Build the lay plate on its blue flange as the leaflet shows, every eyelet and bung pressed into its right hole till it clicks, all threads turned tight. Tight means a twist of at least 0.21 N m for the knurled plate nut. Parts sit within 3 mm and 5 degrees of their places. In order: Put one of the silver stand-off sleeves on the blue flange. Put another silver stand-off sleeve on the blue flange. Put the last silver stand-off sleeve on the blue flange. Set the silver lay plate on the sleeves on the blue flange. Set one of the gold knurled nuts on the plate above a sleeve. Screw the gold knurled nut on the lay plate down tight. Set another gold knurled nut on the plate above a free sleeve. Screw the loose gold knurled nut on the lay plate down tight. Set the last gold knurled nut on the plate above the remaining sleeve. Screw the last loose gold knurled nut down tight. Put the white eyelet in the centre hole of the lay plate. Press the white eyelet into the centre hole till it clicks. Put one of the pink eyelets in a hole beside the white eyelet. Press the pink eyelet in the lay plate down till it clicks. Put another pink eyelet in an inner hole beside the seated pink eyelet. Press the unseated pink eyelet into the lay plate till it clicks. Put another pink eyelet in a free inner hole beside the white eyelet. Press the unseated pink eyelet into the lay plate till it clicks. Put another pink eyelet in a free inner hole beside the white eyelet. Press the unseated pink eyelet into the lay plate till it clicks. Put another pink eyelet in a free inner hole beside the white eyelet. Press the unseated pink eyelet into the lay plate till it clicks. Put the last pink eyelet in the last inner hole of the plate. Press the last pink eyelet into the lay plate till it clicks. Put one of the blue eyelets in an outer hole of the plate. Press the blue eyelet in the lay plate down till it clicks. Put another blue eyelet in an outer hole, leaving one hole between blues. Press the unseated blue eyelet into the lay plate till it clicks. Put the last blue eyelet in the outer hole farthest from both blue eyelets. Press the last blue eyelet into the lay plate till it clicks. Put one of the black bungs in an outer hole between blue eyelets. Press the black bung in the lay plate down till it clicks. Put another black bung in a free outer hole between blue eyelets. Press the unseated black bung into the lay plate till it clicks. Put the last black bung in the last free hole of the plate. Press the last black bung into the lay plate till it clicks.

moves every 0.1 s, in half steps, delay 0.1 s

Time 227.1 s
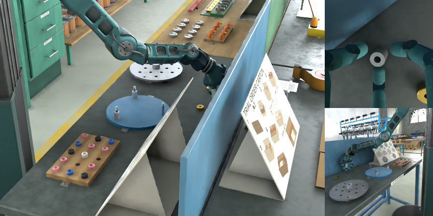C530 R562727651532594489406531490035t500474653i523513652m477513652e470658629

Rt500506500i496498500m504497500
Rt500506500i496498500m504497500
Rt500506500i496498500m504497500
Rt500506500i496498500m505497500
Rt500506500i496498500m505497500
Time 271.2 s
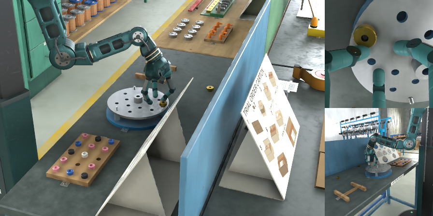C530 R501717643500600501405500532040t500477650i527515652m474515653e420673640

R510502458t500489503
R493500462
R480498472t500501500
R471498488t500504499
R470500501t500505499
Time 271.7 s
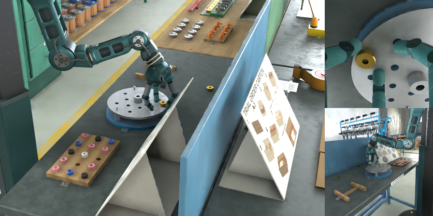C530 R500717634500600500406500533047t500466654i527515652m474515653e420673638

R472502510
R474502517t500505499
R481502528
R487500536t500506498
R488498538t500506498
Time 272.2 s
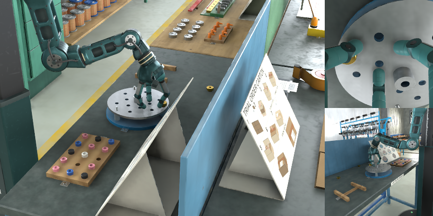C530 R494717636500600499406500534046t500467653i527515652m474515653e414674639

R488498529
R495500488t500499500
R509500453t500498501
R534500445
R554500465t500498501
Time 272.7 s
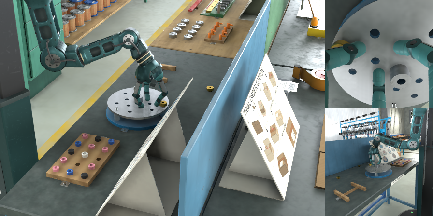C530 R493716635500600500406500533043t500471652i527515652m474515653e412674638

R562500501
R556502530498496499500
R535502530498480499500
R512502513500466500500
R500500500501472498500
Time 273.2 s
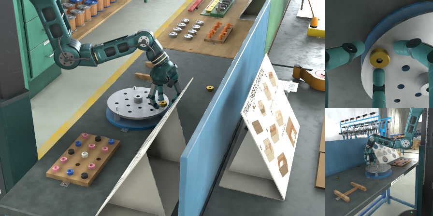C530 R506717636500600500403500524044t500470653i527515652m474515653e424672639

hold
hold
hold
hold
hold
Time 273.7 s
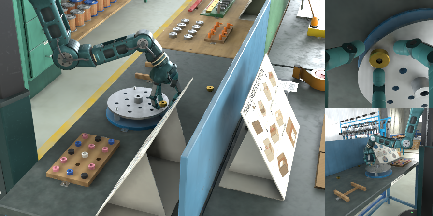C530 R506717636500600500401500515044t500470653i527515652m474515653e423672638

Rt500506500i497498501m505497500
hold
Ri496498500m505497500
Rt500506500i495497500m505497500
Rt500505500i495497500m505497500
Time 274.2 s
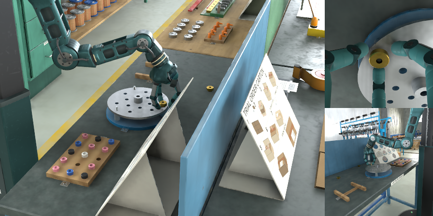C530 R506717636500600500401500516034t500476653i524514653m479512653e423672638

Rt500505500i495497500m505497500
Rt500506500i495497500m501500500
Rt500505500i495497500m500500499
Rt500501500i495497500
Rt500508496i489494495m514492494
Rt500523486i472484480m532481479
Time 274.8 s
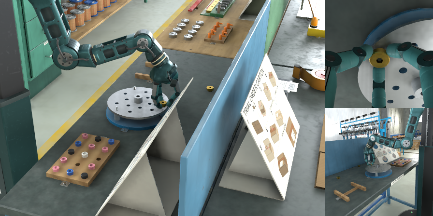C530 R506717636500600500401500516025t500482653i518510653m480512653e423672638

Rt500530481i465480471m539478471
R500498500500520500500m537479472
R500498500500556500500m537479471
R500498500500582500500t500530481i466480472
R500498500500592500500t500531480i465480471m538478470
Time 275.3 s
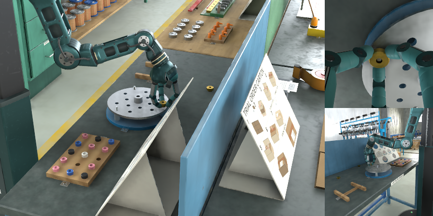C530 R506717636500600500408500539020t500483652i516509652m483510652e424672639

R500498500500596500500t500532478i463479467m540477466
R500498500499596502500t500533477i462478466m540476465
R500498500499596502500
R500498500500594500500t500536474i458476460m543475459
R499498502500594500500t500536474i456475456m544474457
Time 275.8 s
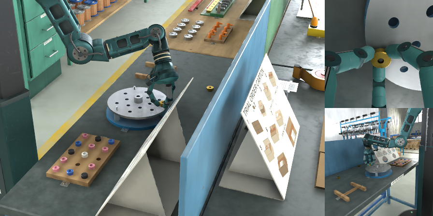C530 R506717636500600500468500595019t500485651i517510652m484509652e434669643

R499496504500594500500t500535474i455474455
R499496504500576500500i456475456m543475458
R499496504500540500500t500534474i455475456
hold
hold
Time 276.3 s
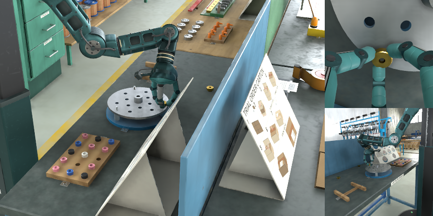C530 R506717635500600500525500597018t500486651i518510652m485509652e444663644

Rt500527482i462479469m535480471
R500494506t500510495i485492493m514492493
Rt500499500i500500501m500500501
Rt500499500i501500500m499501500
R499498504t500499499i501500499m499501499
Rt500499499i501501499m499501499
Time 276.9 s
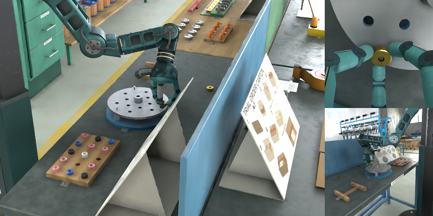C530 R506717636500600500525500597024t500482652i520512654m483510653e445663644

Rt500495499i504502499m495503499
Rt500493500m494503500
Rt500492501i502501500
Rt500496501
R500500500500494500500
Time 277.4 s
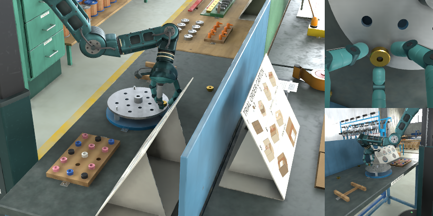C530 R506717636500600500525500597036t500474652i523513652m478513652e445663644

R500500500500458500500
R500500500500416500500
R497502500500394500500
R497500500500390500500
R498500499500390500500
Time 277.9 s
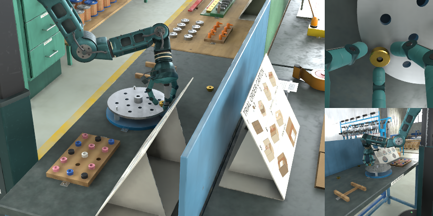C530 R506717636500600500477500597036t500474652i523513653m477513652e437667643

R501500498500396500500
R501500498500434497500
R501500498500474497500
hold
hold
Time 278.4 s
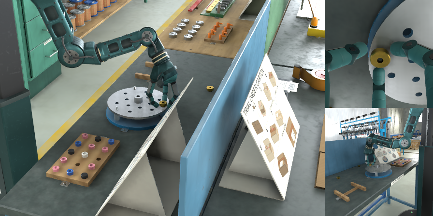C530 R506717636500600500420500561036t500474652i523513653m477513652e427671640

Rt500502501i497498500m501499501
Rt500504501i495497500m503498501
Rt500505500
Rt500506500i495497500m505497500
Rt500506500i498499500m505497500
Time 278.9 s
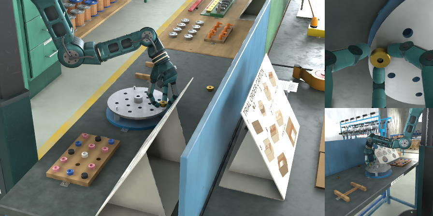C530 R506717636500600500421500561029t500478653i519511653m479512653e427671640

Rt500506500i500500499m505497500
Rt500506499i500500499m501500499
R500500500t500508496i488493494m511493494
Rt500522487i470483481m529484480
Rt500529481i463478472m537479471
R499498502500506500500m537479471
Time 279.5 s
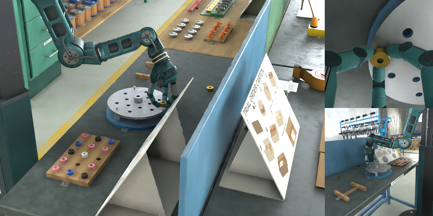C530 R506717636500600500421500561022t500484652i517510652m482510653e427671640

R499498502500536500500t500531479i461478468m540477467
R499498502500568500500t500534476i459476463m543476461
R500498500500588500500t500537472i456475457m545474456
R497498500500592503500i455474455m543476458
R494498500502594501500t500535473i454474456m541477460
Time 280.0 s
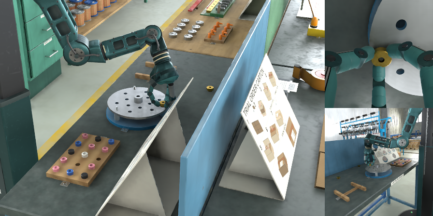C530 R506717636501600500450500586018t500486651i518511652m486508651e432669642

R493498502500588500500m541477460
R495496503497560500500
hold
Rt500533475i453473455m541477460
Rm541478460
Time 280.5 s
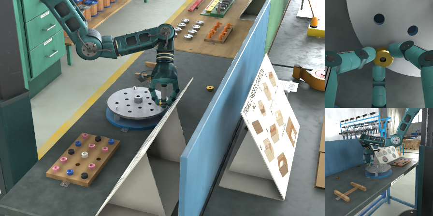C530 R506717635500600499503501600018t500487651i519511653m486508651e441665644

Rt500526482i461477469m534482472
Rt500510495i484491493m513493493
Rt500499500i500500501m500500501
R495496506t500499500i501500500m499501500
Rt500499500m499501500
Rt500500499i501501499m499501499
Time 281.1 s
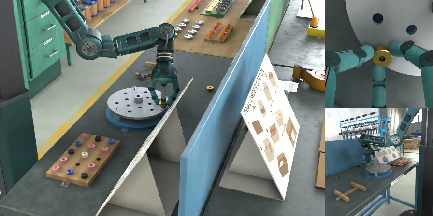C530 R506717636500600499504501600024t500483652i521512654m484509652e442665644

R497502503t500496499i504502499m496502499
R499502502t500493499m494503499
Rt500492500i502501500m495503501
hold
Rt500498501i499499500
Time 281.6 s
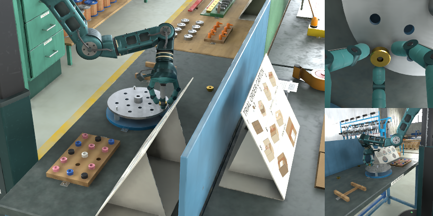C530 R506717636500600499505501600035t500476651i524514653m479512651e442665644

R500500500503498500500t500497501i501501500m497502500
R500498500502486501500
R498498499500472500500
R500498500498464499500
R499498502500462500500
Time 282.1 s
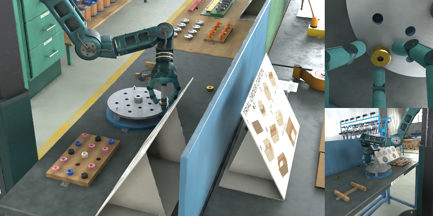C530 R506717636500600500495500600041t500471652i525514653m475514652e440666644

R499496502500462500500
R500494500500464500500
R501480498500476497500
R504462501
R529452506500494494500
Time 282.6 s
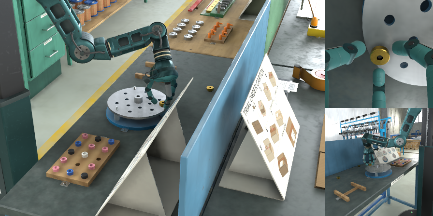C530 R506715636500600500466500594042t500471652i525515653m475515652e435668643

R559456514499490492500
R584476520499486489500
R595500522499486489500
R584534520499488489500
R563560515499490489500
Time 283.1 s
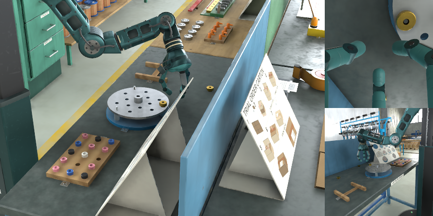C530 R521707640507600500457504590042t500471652i525515653m475515652e445663645

R535566509
R515554505
R503530500
R500512500
hold
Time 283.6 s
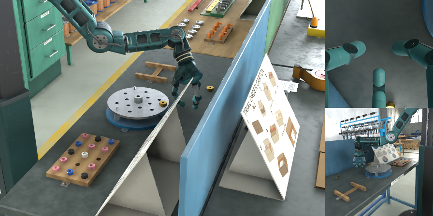C530 R530720642512599500453506588042t500471652i525515653m475515652e450659646

hold
B501500499
B505500490
B513500474
R501502498 B523499455
